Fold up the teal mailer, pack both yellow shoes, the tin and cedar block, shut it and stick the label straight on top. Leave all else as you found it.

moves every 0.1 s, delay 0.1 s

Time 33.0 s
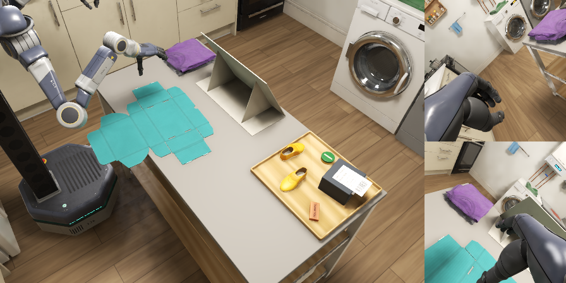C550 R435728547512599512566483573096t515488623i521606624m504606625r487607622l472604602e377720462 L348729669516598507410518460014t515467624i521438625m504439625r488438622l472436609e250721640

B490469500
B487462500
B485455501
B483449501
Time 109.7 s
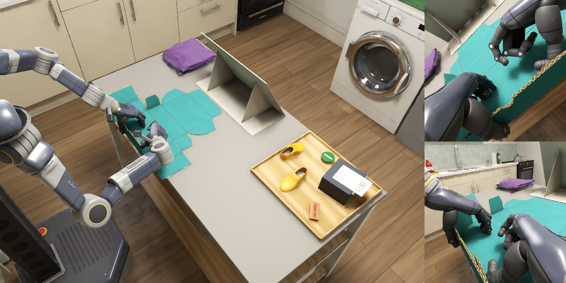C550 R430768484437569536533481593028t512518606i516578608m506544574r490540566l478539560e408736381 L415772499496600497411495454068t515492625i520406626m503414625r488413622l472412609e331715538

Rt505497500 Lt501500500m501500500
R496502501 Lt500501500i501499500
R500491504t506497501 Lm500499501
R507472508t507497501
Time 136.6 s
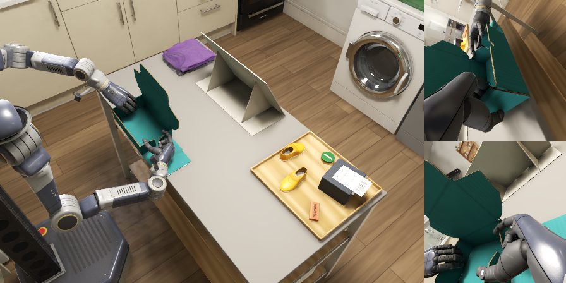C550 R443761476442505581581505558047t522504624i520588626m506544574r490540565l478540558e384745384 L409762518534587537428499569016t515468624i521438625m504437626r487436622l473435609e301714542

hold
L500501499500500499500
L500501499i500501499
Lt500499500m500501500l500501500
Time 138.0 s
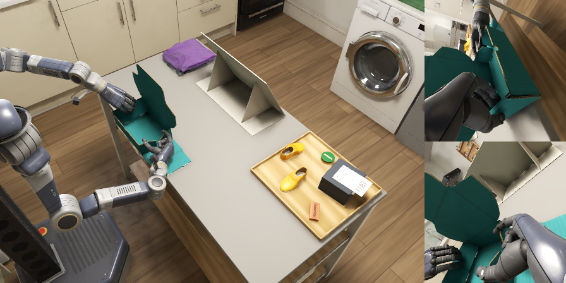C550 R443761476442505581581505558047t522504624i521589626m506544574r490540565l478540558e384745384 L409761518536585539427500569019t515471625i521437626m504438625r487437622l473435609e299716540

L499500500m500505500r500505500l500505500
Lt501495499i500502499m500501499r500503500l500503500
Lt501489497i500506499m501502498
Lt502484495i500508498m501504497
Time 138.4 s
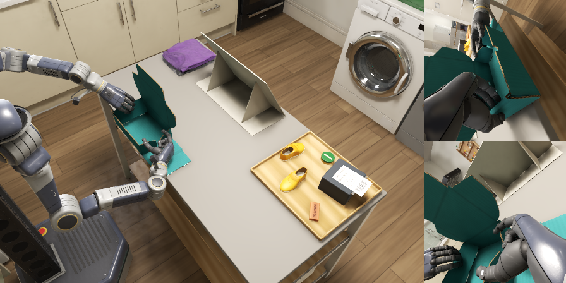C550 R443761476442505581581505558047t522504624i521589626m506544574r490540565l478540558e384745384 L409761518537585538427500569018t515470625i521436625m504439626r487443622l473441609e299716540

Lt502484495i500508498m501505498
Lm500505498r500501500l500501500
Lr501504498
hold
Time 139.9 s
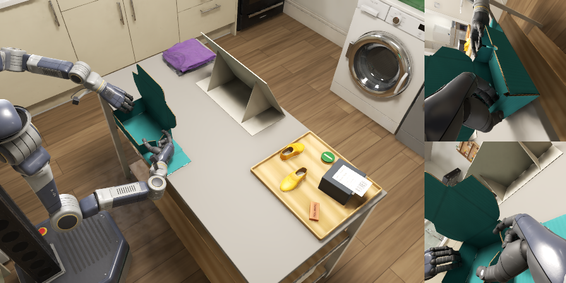C550 R443761476442505581581505558047t522504624i521589626m506544574r490540565l478540558e384745384 L408761518536585539428500569009t514466623i521442624m504442625r487443622l475449606e299715540

L501515499501499500500
L501516498502498502500
L501518499502497504500
L502518500503497505500l501501499
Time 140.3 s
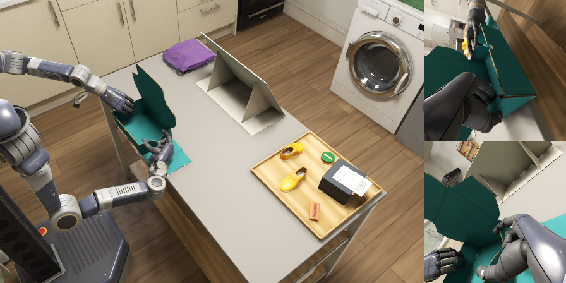C550 R443761476442505581581505558047t522505624i521589626m506544574r490540565l478540558e385745384 L408765518535584542426497567009t511467623i521444623m504443624r487444621l474449606e300718538

L501519500503496506500
L502520501503495507500l502500500
L503516501504494508500
L502511501506493508500
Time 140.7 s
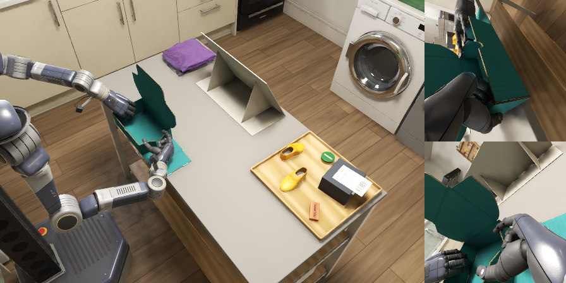C550 R443761476442505581581504558047t522505624i521590626m506544574r490540565l478540558e385745384 L409770517526583550423486563009t511468624i521445623m504444624r487444621l474448606e305722536

L502509500506492508500l500502499
L503509500507491509500
L503509499507491509500
L503509499
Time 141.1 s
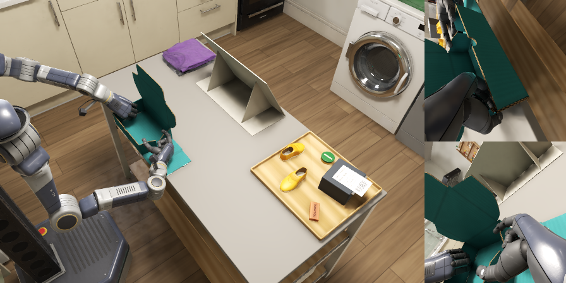C550 R442761476442505581581505558047t522505624i520590626m506544574r490540565l478540558e385745384 L409770518513580559421472554010t512468623i521445623m504443624r487443621l474448606e313724535

Lm500502500r500503499
hold
L502508500502495503500m500502499
Lt503491498
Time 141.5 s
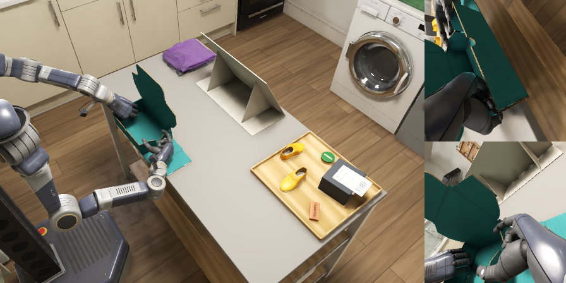C550 R442761476442505581581504558047t522505624i520590626m506544574r490540565l478540558e385745384 L409770518512580559420472554010t512468623i521445623m504442625r487443621l474448606e314724534

hold
hold
hold
hold
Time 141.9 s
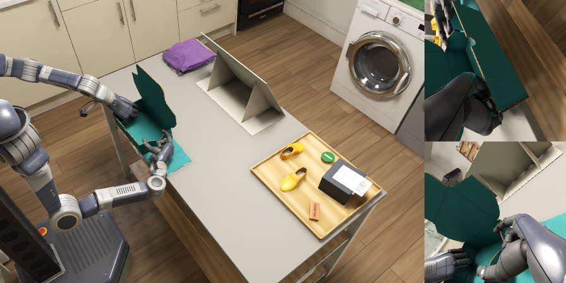C550 R442761476442505581581504558047t522505624i520590626m506544574r490540565l478540558e385745384 L409770518511580560420471553011t512469622i521445623m504443624r487443621l474448606e314724534

R500505500 L500506501496501496500t502494499e487500501
R500500500 L497504502490506490500
R500495500 L495503503487507487500
R499490499498500501500 L494501504487508486500
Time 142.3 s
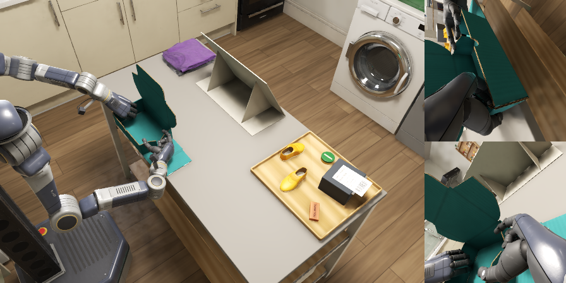C550 R443759476442506581581506558049t517504624i517590626m506544574r490540565l478540558e384745384 L409771517526584547423489563010t512469623i521445623m504444624r487445621l474448606e304722536

R498483496493498498500 L494499504489506488500
R497477492487496495500t500499500i500501500m500500501r500500501l500500501 L495499503492504491500
R497473489482493491500t500499500i500501500e517492481 L497499502496502495500t501495499
R497474490480490488500 Li500504499
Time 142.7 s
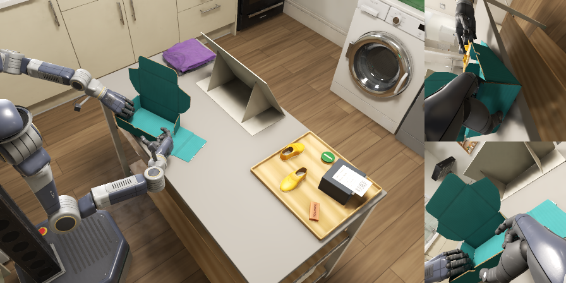C550 R442752474439519577579510560049t515503624i515591625m506544574r490540566l478540559e383745382 L408770518540585535428506569009t514467622i521443624m504444624r487446620l474449606e296717539

R496481497485485483500l501499501 Lt499496499
R495489506492479480500 L500500499
R494492510496477480500
R493492510497477480500
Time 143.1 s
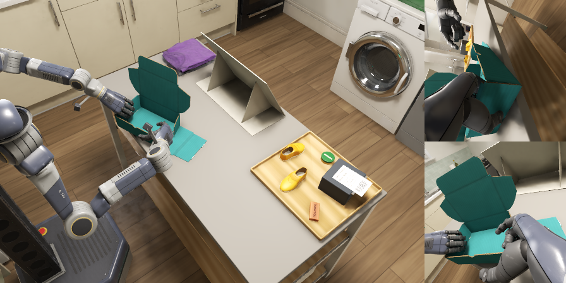C550 R440746474432553551561501580050t515503624i515591625m506544574r490540566l479539560e404736374 L408770518540585535427507569009t514467622i521443624m504444624r487446620l474449606e295716539

R493493509496477479500
R493493509496477479500e537477506
R492493509497478479500e534477509
R491493509497478479500
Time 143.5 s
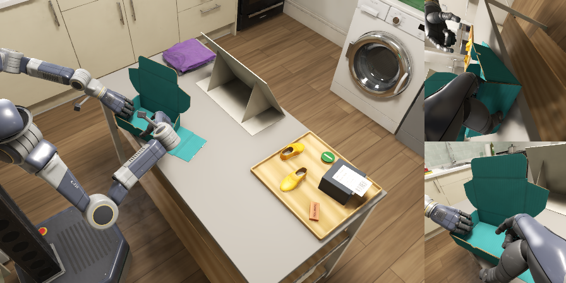C550 R437744477439576524528492596050t515503624i515591625m506544574r490540566l479539560e420727377 L408770518540585535427507569009t514467622i521443624m504444624r487446620l474449606e295716539

R491493509496477479500
R490493510496477480500
R486492515498477480500
R482490521499477480500
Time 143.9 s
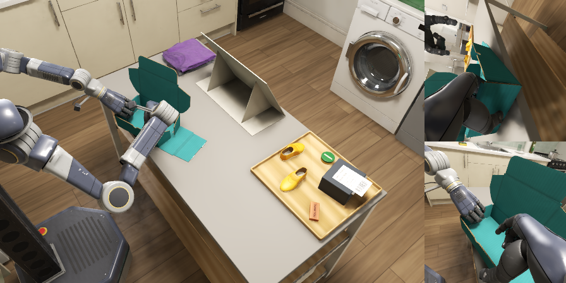C550 R434741481461592503491493599050t515503624i515591625m506544574r490540566l479539560e431718385 L408770518540585535427507569009t514467622i521443624m504444624r487446620l474449606e295716539

R479490523499477480500e521476529
R478490523500477480500e518475530
R478490523500477480500
R478491523500477480500
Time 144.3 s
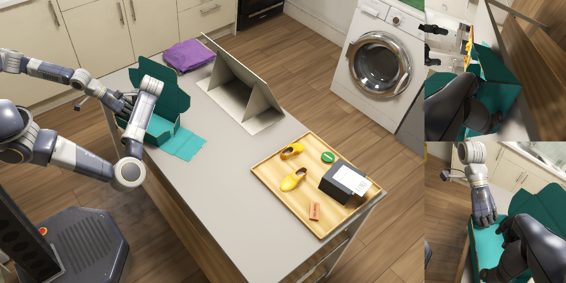C550 R426737491492599493456503590050t515503624i515591625m506544574r490540566l479539560e438707398 L408770518540585535427507569009t514467622i521443624m504444624r487446620l474449606e295716539

R479492525500477481500
R479494529500479482500
R480498537501482484500e498479545
R481501545502484486500e492481548
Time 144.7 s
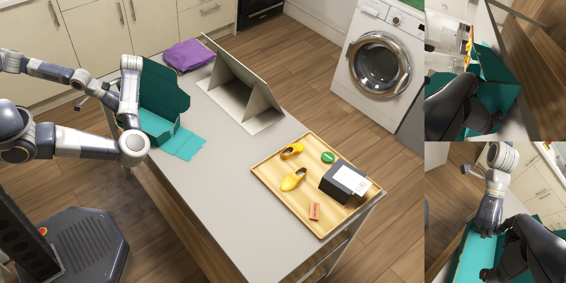C550 R418735505521598496433518572050t515503624i515591625m506544574r490540566l479539560e439698417 L407770518540585535427507569009t514467622i521443624m504444624r487446620l474449606e295716539

R481503549503485487500e486484550
R482506548503487488500e481487547
R485516540501491491500e479493540
R489527530499496494500
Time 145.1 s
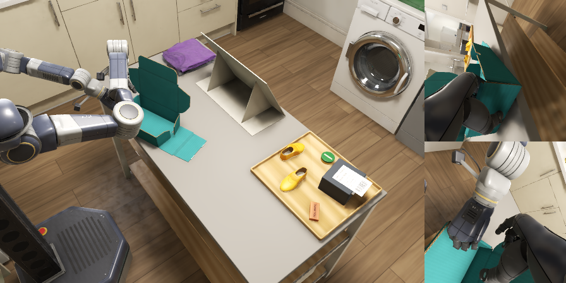C550 R411739525538593503424529558050t515503624i515591625m506544574r490540566l479539560e432691437 L407770519540585535427507569009t514467622i521443624m504444624r487446620l474449606e295716539

R494533521498499496500
R497533514
R501532507500500499500
R503529502
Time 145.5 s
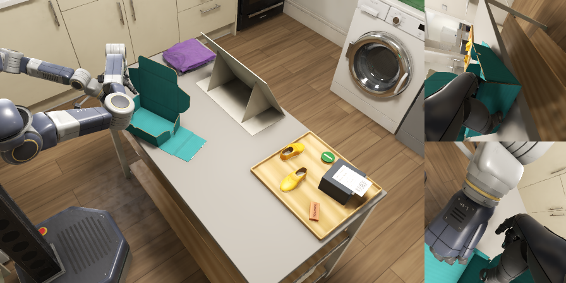C550 R410753533541591501425533556050t515503624i515591625m506544574r490540566l479539560e424696444 L407770519540585535427507569009t513467622i521443624m504444624r487446620l474449606e295716539

R502518499
hold
hold
R500499499
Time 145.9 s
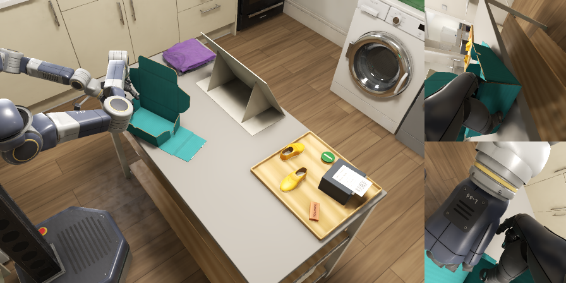C550 R410757533542591502425533557050t515503624i515591625m506544574r490540566l479539560e423698444 L407770519540585535427507569009t513467622i521444624m504444624r487446620l474449606e295716539

hold
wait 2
R499499497
R499498496 L500499498
hold
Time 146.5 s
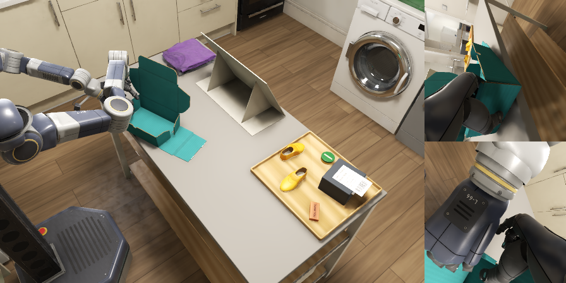C550 R410757533541591502425533557050t515503624i515591625m506544574r490540566l479539560e423698444 L407770519540585535427507569009t513467622i521444624m504444624r487446620l474449606e295716539

hold
hold
R498500500499496499500 Lt502503502i500495502m500502502r500503501l499494503
R497501501499492497500
R496501501499490496500 Lm500503501r500503501
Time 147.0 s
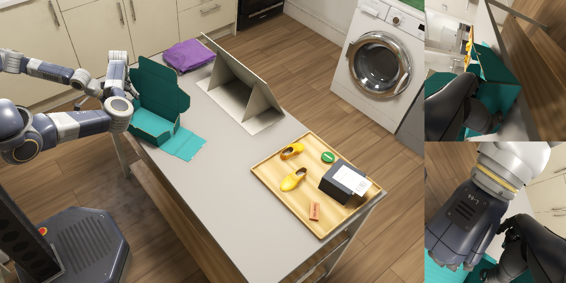C550 R410757533542591503423535553050t515503624i515591625m506544574r490540566l479539560e422698445 L407770518541585535428507569012t514469623i521441625m504444625r487447621l473446608e295716539

R496501501499490497500 Lt501493499i499502499m500499499r500499500
R496501501499491497500 Lt501485496i499507498m500500498
R497501502499492497500 Lt501481494i499509497m500502498
R495501503499495498500 Lt501484495m500504498r501502499
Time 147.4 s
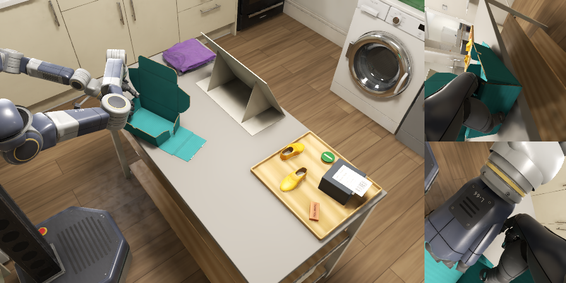C550 R408758534546588507418539541050t515503624i515591625m506544574r490540566l479539560e420697448 L407770518541585535427507569009t515466624i521442625m504444625r487446622l473443609e295716539

R494502504e493496508 Li500508498m501506498r501504498
R495501502 Lt501489497
R498500500 Lm500506498
Lt500487496m500506498
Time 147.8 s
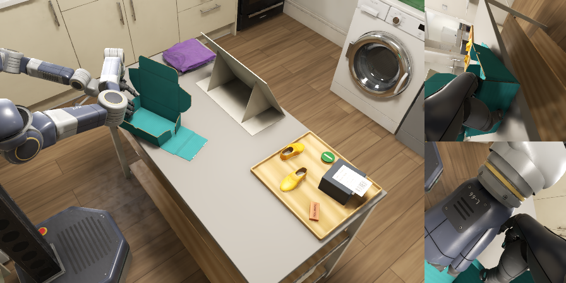C550 R406759536547588508417541539050t515503624i515591625m506544574r490540566l479539560e418696450 L407770518541585535428507569005t515464623i521443625m505445625r488447621l473443609e295716539

Lt500486495i499507497r500502499
R500500498
R499504498
R499507499
R499508499
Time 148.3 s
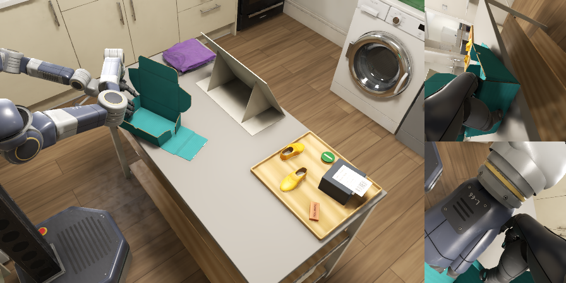C550 R406760536547588508417541539051t515502624i515591625m506544574r490540566l479539560e418697450 L407770518541585535428507569005t514464623i520444625m504446625r487447621l473443609e295716539

R500508498
R501509498t501503501
R502511498t502505501
hold
